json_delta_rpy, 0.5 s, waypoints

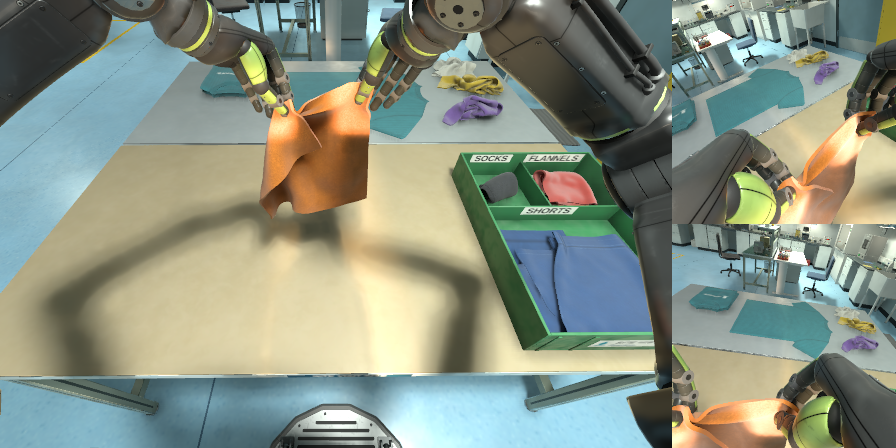R 520 -34 1238, 15 44 -89, 97 -25 4, 0, tips 14 46 121, 21 56 126, 3 56 125, -12 50 122, -27 52 110. L 515 83 1221, -8 -37 -92, -98 20 0, 0, tips 16 -45 122, 19 -61 126, 4 -56 126, -12 -50 122, -27 -52 110. Base. Head 0 50. Camera 102 1 1439, 64 0 -77, 0 -100 0

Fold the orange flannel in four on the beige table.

{"right": {"position": {"x": 0.8, "y": -2.7, "z": 0.8}, "rotation": {"roll": 0.2, "pitch": -0.2, "yaw": -0.3}, "thumb": {"thumb_x": 6.3, "thumb_y": 27.4, "thumb_z": -15.3}, "index": {"index_x": -1.4, "index_y": -20.6, "index_z": -9.6}, "middle": {"middle_x": 1.3, "middle_y": -10.0, "middle_z": -4.4}, "ring": {"ring_x": 0.0, "ring_y": 0.7, "ring_z": 0.0}, "little": {"little_x": 0.1, "little_y": 0.0, "little_z": 0.0}}, "left": {"position": {"x": 0.2, "y": 1.6, "z": -1.2}, "rotation": {"roll": 0.4, "pitch": 0.1, "yaw": 0.1}, "thumb": {"thumb_x": 3.7, "thumb_y": -28.7, "thumb_z": -16.2}, "index": {"index_x": 0.4, "index_y": 25.9, "index_z": -11.1}, "middle": {"middle_x": 0.8, "middle_y": 10.4, "middle_z": -5.9}, "ring": {"ring_x": 0.0, "ring_y": 0.1, "ring_z": 0.0}, "little": {"little_x": 0.1, "little_y": 0.0, "little_z": 0.0}}, "head": {"pan": -0.1, "tilt": 0.0}}
